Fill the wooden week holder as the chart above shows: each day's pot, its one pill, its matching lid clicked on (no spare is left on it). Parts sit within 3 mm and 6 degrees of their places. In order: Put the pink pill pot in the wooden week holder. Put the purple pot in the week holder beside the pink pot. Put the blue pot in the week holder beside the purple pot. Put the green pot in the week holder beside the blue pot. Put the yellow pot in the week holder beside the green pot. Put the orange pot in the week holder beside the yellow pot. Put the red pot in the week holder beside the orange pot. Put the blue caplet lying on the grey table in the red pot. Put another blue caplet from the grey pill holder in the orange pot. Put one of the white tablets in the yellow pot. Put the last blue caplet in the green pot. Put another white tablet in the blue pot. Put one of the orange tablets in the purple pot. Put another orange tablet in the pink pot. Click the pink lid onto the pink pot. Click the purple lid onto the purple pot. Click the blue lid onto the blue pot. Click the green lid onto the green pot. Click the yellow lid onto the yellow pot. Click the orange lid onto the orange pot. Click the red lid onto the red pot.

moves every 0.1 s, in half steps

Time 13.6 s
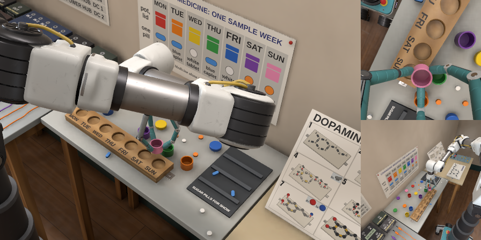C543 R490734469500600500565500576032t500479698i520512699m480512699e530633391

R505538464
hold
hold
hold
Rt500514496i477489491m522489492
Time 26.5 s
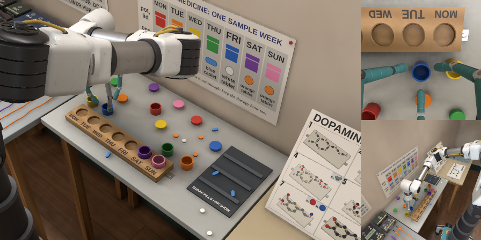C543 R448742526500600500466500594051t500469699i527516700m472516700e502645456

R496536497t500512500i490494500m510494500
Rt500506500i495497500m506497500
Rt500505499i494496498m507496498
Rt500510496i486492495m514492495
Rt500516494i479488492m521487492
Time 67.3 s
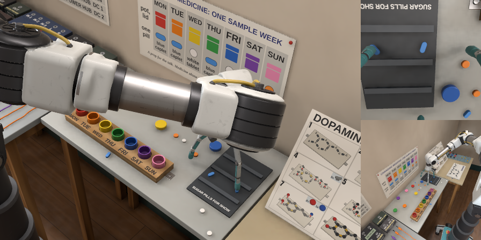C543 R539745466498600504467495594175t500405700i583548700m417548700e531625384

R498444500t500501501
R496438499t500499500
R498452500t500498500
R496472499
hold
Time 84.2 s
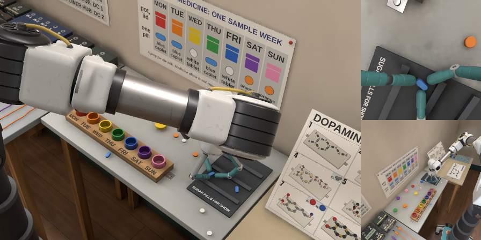C543 R530756457500600500571500570019t500485666i514509667m487508667e530629383

Ri496498500m504497500
Rt500503502i496498501
Rt500503502i497498501m504498501
Rt500503502i500500501m504498501
Rt500499501i499499500m501500500
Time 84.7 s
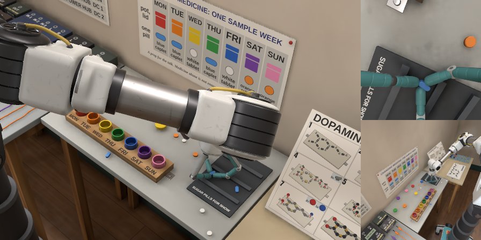C543 R530756457500600500571500570009t500491667i511507668m491505668e530629383

Rt500501499i496497497m503498497
Rt500503498i492496496m506497496
Ri493496497m506498497
R496500497t500502499
R496492497
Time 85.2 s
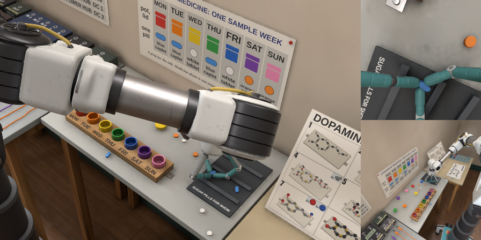C543 R530757457500600500571499570008t500491665i511506666m491504666e530629383

R496480497
R496464497i493497497
R486446507m506500497
R465428524
R438430545m507500497
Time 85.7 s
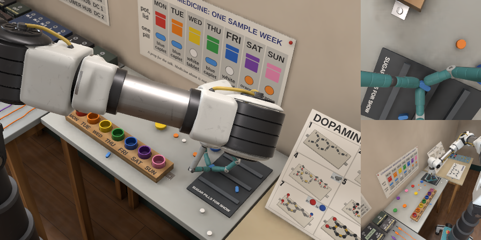C543 R528748459500600500571499570008t500491665i511506667m491504667e531627381

R412448564
R393470576e503518568
R384486583t500501500i492497496e501522586
R381492584
R379496584
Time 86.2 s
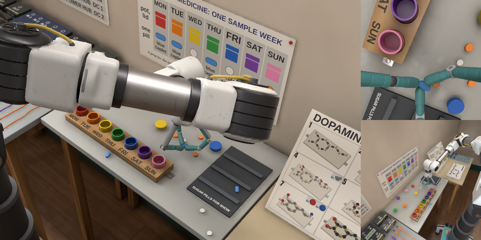C543 R507744474500600500571500570008t500491665i511506667m491504667e531630393

R379498584
R379498586
R379498586e474536607
R379498586e468534610
R381496586e462532611
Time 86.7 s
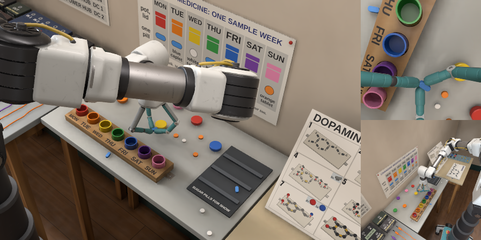C543 R485744490500600500571500570008t500491665i511506667m491504667e527637414

R379496584m507501497e456530609
R379498584e450528608
R377498584
R374498577
R367498563i492498496
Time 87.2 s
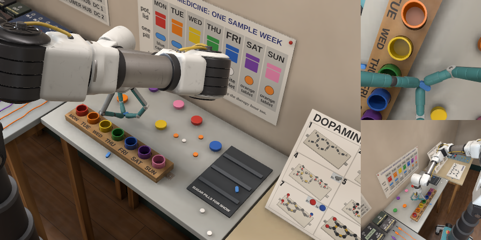C543 R461744507500600500571500570008t500491665i511506667m491504667e516643437

R366498536t500500501e435530579
R365500510m508500497e443530562
R385508491e453528544
R415520485t500501499
R451524488m508501496
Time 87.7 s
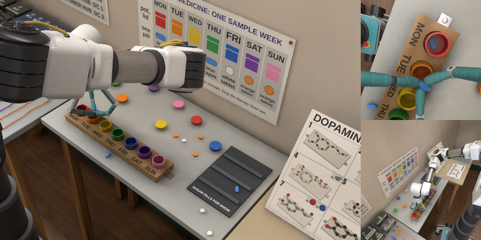C543 R439745509501600500571500570008t500491666i511506667m491504667e505649449

hold
R490508498
hold
hold
hold
Ri494498496m506500497
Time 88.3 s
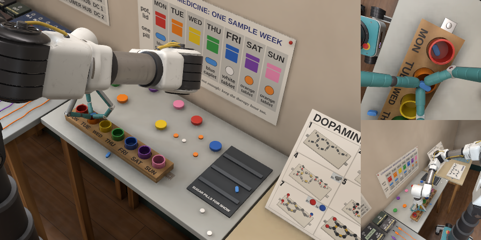C543 R438747508500600500571500570008t500491666i511506667m491505667e504651450

Ri498499499m502500499
Rt500499500i501500500m499500500
Rt500498500i501501500m499501500
Rt500498500i502501500m498501500
Rt500497500i502502500m497502500
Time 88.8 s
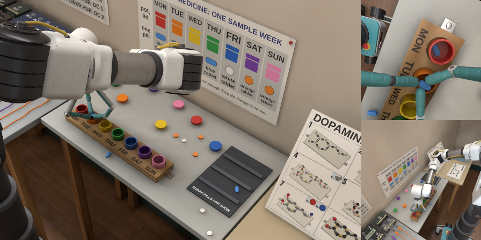C543 R438747508500600500571500570012t500489666i513507667m489505667e504651450

Rt500494500i505503500m494503500
Rt500493501i504502500m495504500
Rt500494501
Rt500497501
hold
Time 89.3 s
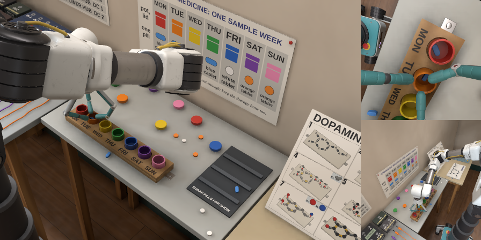C543 R438747508500600500571500570025t500481667i517509667m484509667e504651450

Rt500499501m499500501
hold
R498496500
R500494498
R515484497500502500500
R535474491
R571474484500504500500
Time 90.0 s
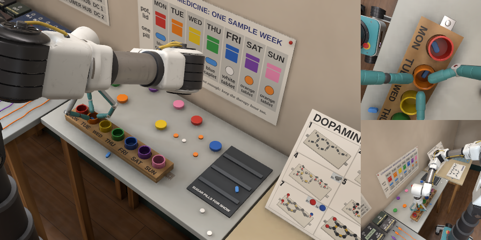C543 R440746508500600500571500570026t500480668i517509667m483509668e505650448

R603482476500504500500
R626490470500504500500e569464422
R637494468500504500500e567460418
R639496469500504500500e562460416
R639498469500506500500e556464415
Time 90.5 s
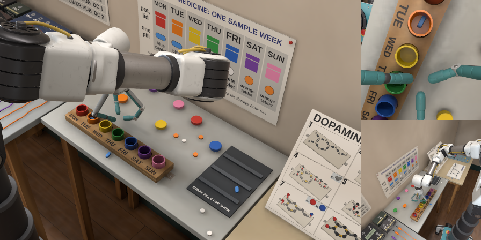C543 R463743503500600500573500568026t500480668i517509667m483509668e517644434

R641498469e549464418
R641498469500506500500
R641498467
R639498467500504500500
R641502469500504498500
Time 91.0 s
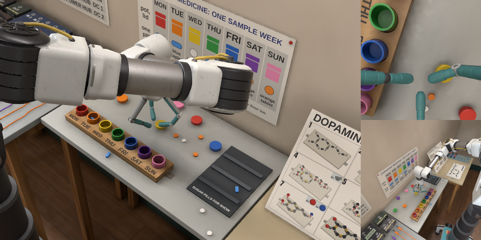C543 R490744497499600500575500566026t500480668i517509667m483509668e526637419

R633508469500506500500e520478443
R605526476e511488465
R569540483
R535536491
hold
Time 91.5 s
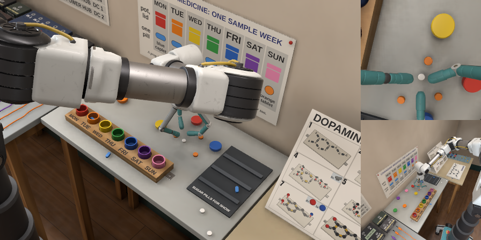C543 R510749492499600500577501564026t500480668i517509667m483509668e528636412

R502506498500500498500
hold
hold
R498512500
R498526500
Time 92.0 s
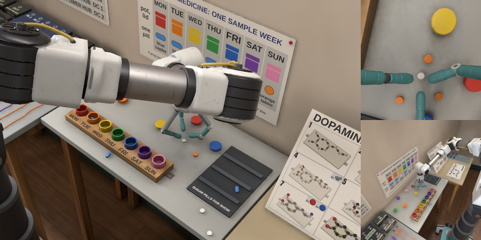C543 R511750492500600500577500564026t500480668i517509667m483509668e528636412

R498538500
R498540502
R498534500500500498500
R498528500
hold
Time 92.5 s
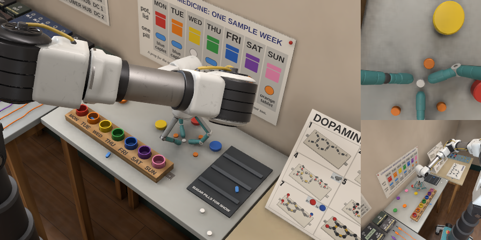C543 R511758492500600500577500564026t500481667i517509667m483509668e526640414

hold
hold
hold
Rt500504501i496498500m504498500
hold
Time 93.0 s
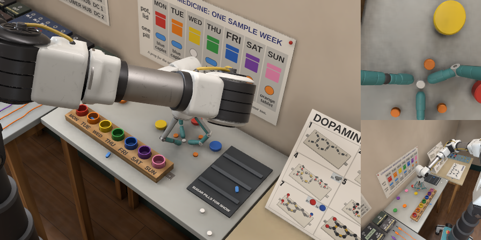C543 R511758492500600500577500564022t500483666i515508667m485508667e526640414

Ri496498500m504498500
Rt500503502i496498501m504498501
Rt500503502i496498501m504498501
Rt500503502i496498501m504498501
Rt500503501i496498500m504498500
Rt500501499i497499498m503499498
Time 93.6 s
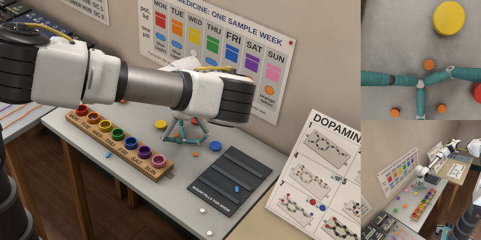C543 R511758493500600500577500564010t500488667i510506668m490506668e526640414

Rt500504497i494496495m507496495
Rt500507495i490494493m510494493
R498500498t500508496m510494494
R498490498t500507497
R498478498m510495495
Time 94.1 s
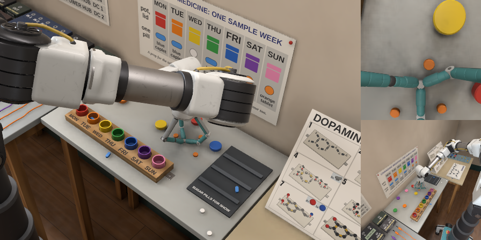C543 R511758492500600500577500564007t500490664i509505666m491505666e526640414

R498466498i490495495
R487446502
R467424504
R437420510e509468504
R402438513
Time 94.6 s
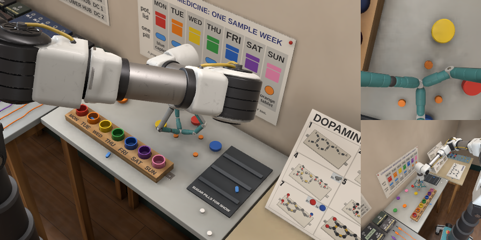C543 R506747493500600500577499564007t500491664i509504666m491505666e528636412

R376462518
R360482519
R355492520t500504498
R353496520e469532565
R353498520e464532570
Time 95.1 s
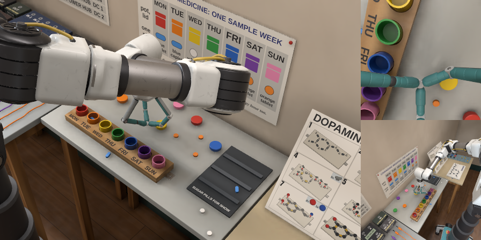C543 R479744497500600500577500564007t500491664i509504666m491505666e524640422

R353496520e459532573
R356498516e455534571
R357500512e451536570
R378510508
R414522503
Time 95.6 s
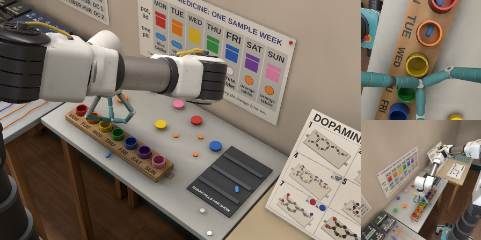C543 R453744500501600500577500564007t500490664i509504666m491505666e515646437

R451524500t500504499i489496494m510495494
R478518500
hold
hold
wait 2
Rt500502499i495498497m506498497
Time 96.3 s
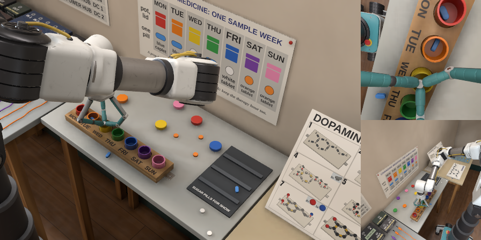C543 R449747500500600500577500564007t500490665i508505666m491504666e512650439

Rt500500499i499500500m501500500
Rt500499500i501500500m499500500
Rt500498500i501501500m498501500
Rt500498500i502501500m498501500
Rt500497500i503502500m497502500
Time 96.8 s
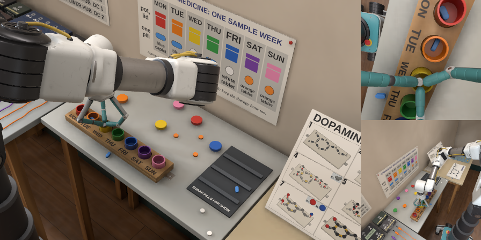C543 R449747500500600500577500564010t500488665i510505666m489505666e512650439

Rt500491501i508505500m493505500
Rt500492502i508505501m493505501
hold
hold
Rt500499501
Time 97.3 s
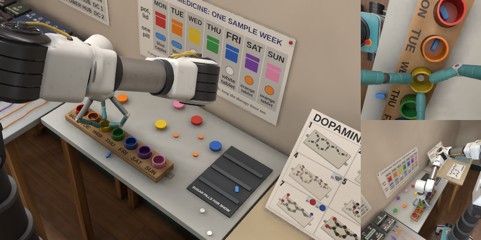C543 R449747500500600500577500564029t500480667i518511667m482510667e512650439

hold
R498496500
hold
R505488495
R519476485500498500500
R547472471
R581476453500496500500
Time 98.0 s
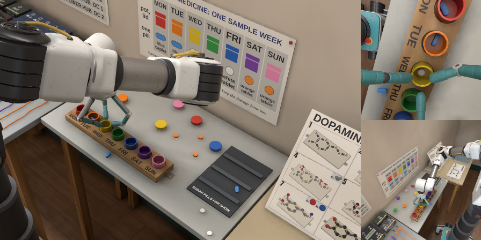C543 R452745499500600500577500564030t500479668i518511667m482510667e514648437

R606486438500494500500e562458404
R622492429500494500500e563454390
R627496425500494500500e558450385
R627498424498494500500
R627498424498494500500
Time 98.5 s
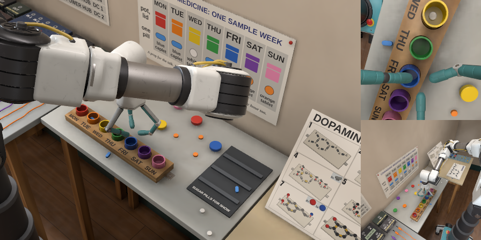C543 R475743486500600500574500567030t500479668i518511667m482510667e526640416

R626498423498492500500
R627498424500492500500
R627498425e520452390
R629498424500494498500e515450395
R627496425500494498500
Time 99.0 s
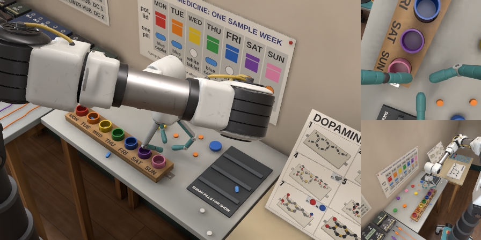C543 R500744471500600500571500570030t500479668i518511667m482510667e531631395

R627496424500492500500
R627496424
R629496424500494500500
R627498425500494498500
R627500425500492498500
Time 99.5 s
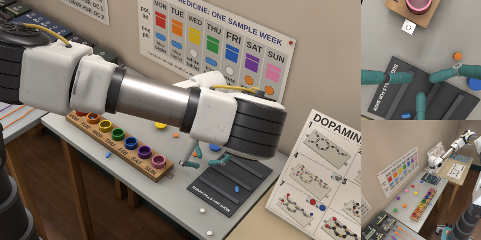C543 R525743457500600500568500573030t500479668i518511667m482510667e531624377

R627502424
R613510433498494500500
R586524446
R554530466e500498500
R526522483500498498500
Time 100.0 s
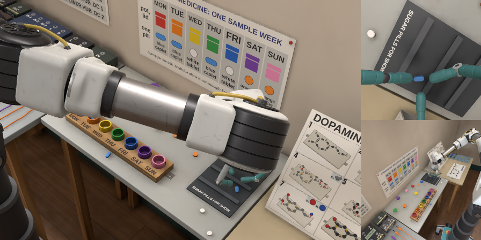C543 R546747444499600500565501576030t500479668i518511667m482510667e529622370

R509510494
hold
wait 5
R496496499
hold
hold
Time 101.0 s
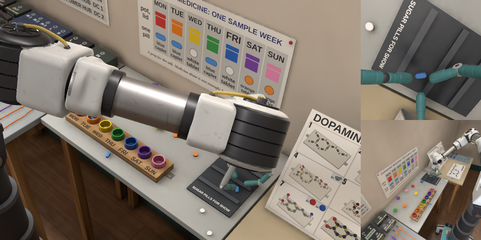C543 R547748444500600500565500576030t500479668i518511667m482510667e530621371

R492510498
R488522498
R489536496
R491540496
R493536496
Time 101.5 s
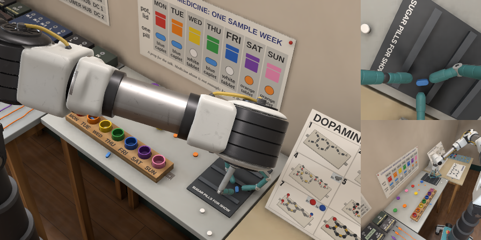C543 R546754443500600500565500576030t500479668i518511667m482510667e530623372

R496528499500500500500
R496516499
hold
Rt500497502
hold
Rt500496503
Rt500495503
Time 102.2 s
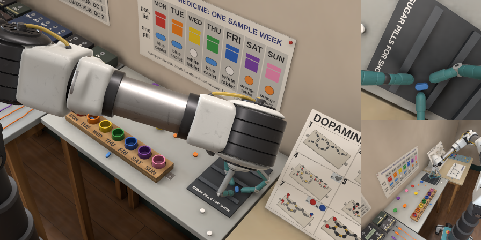C543 R546756444500600500565500576028t500481666i518510667m482510667e530625374

Rt500499502i498499500m502499500
Rt500503502i496498500m504498500
hold
Rt500503502i496498501m504498501
Rt500504501i496498500m504498500
Ri496498500m504498500
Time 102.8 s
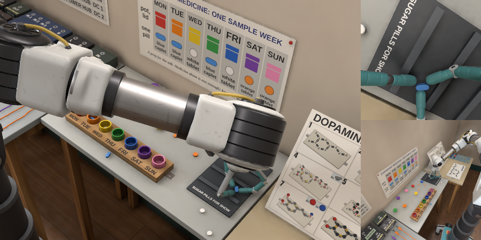C543 R546756443500600500565500576016t500487666i513508667m487507667e530625374

Rt500504501i496498500m504498500
Rt500503501i496498500m500500501
Rt500499501i499500500m501500500
Rt500500499i497498498m504498498
Rt500503498i495497497m507496496
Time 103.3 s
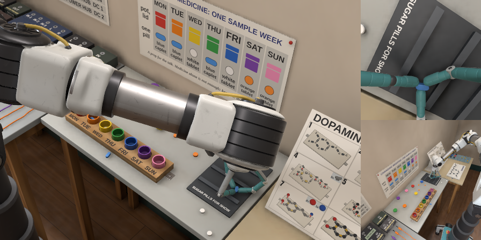C543 R546756443500600500565500576011t500490666i510505667m489507667e530625374

Ri495498497
hold
R496492499
R496482499
R496468499
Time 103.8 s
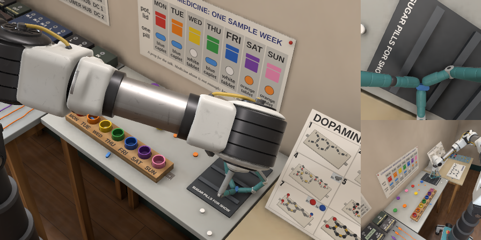C543 R546756443500600500565500576008t500491665i509504666m489507667e530625374

R493454503i495501498m506495497
R473436515
R448426535
R419438557m507495496
R396460573i495501498e508506540
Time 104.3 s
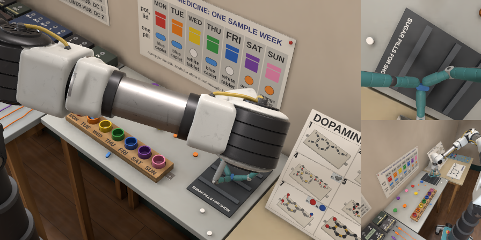C543 R540745447500600500565500576008t500491665i509504666m489506667e530622371

R384482583e510516561
R376492587e509524575
R374496589i495502498e507528585
R373496587
R372496589t500501499m506495496
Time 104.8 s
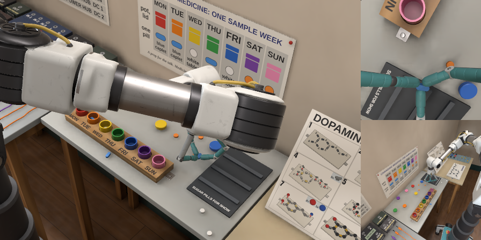C543 R517743464500600500565500576008t500491665i509504666m488506667e531626386

R374496589i495502499
R374498589m507495496
R374498587i496502499e485536607
R374498587
R373496585
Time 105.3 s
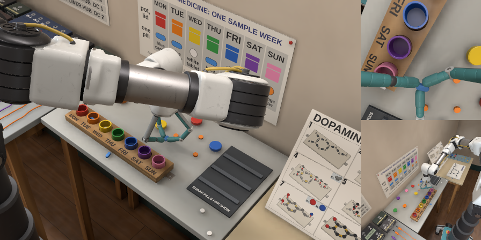C543 R493743482500600500565500576009t500491665i508505666m488506667e529634406

R369498576
R362498560t500501500e462536600
R358500535
R361504511m508496495
R391514496
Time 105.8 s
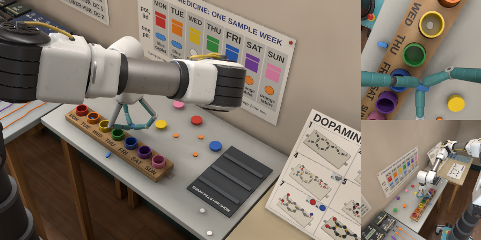C543 R467744493500600500565500576009t500491666i508505666m488506667e522641426

R426522491
R462522495
hold
R492504498i497502499
hold
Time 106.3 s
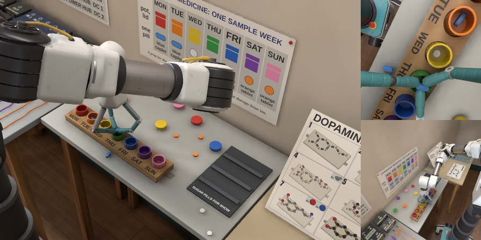C543 R458747492500600500565500576009t500491666i508505666m488506667e519646429

Rm508496495
hold
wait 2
R498500500m508495495
hold
hold
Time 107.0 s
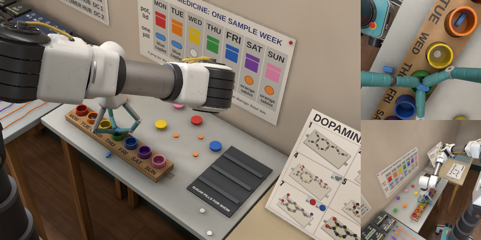C543 R458747492500600500565500576009t500491666i509505666m488506667e519646429

R498498500
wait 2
Rt500501500i498501500m504498498
Rt500500499i499500500m501500500
Rt500499500i501501500m499500500
Rt500498500i502501500m498501500
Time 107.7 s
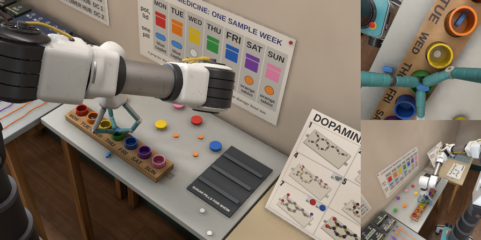C543 R458747492500600500565500576010t500490665i509505666m488507667e518646429

Rt500497501i503502500m498501500
Rt500497500i503502500m497502500
Rt500493501i505503500m496502500
Ri505503501m497502500
Rm499501500
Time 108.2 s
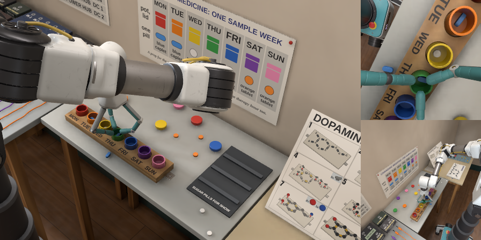C543 R458747492500600500565500576023t500483667i515509667m483509667e519646429

Rt500498501
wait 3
R498496500
R504488491
R516476479
R539472457e533472445
